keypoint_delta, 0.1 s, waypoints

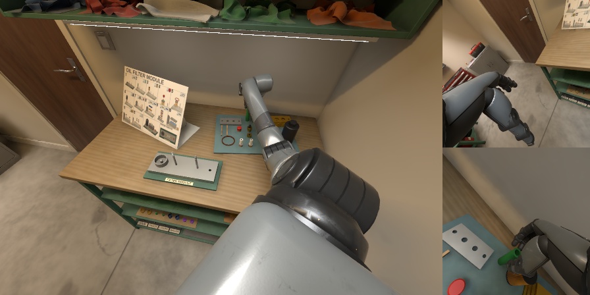R 148 532 764, 0 100 0, -7 0 100, 31, tips 16 22 123, 26 69 125, 6 69 125, -13 40 67. L -548 370 47, 0 100 0, 74 0 -67, 96, tips 17 13 122, 29 -106 123, 6 -107 125, -18 -107 121. Base. Head -48 48. Camera 624, 0 74 67, 100 0 0

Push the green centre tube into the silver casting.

R500507500500500508501500492t500504500i500495500m500495500r500500499 L501501500 B500500500 E502500
